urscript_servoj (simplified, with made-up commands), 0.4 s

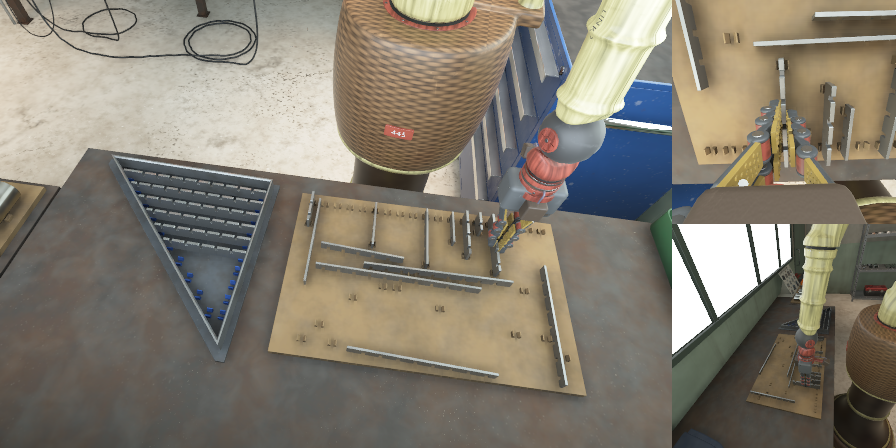R joints -36 20 53 99 1 7 27, 357 242 49, 0 0 -100, 13 -99 0, 4. Torso joints 388. Camera 856 15 714, -55 -11 -83, -26 97 4
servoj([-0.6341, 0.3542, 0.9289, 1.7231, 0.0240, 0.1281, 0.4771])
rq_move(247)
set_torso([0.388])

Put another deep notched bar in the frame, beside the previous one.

servoj([-0.6324, 0.3371, 0.9232, 1.7359, 0.0237, 0.1379, 0.4753])
rq_move(255)
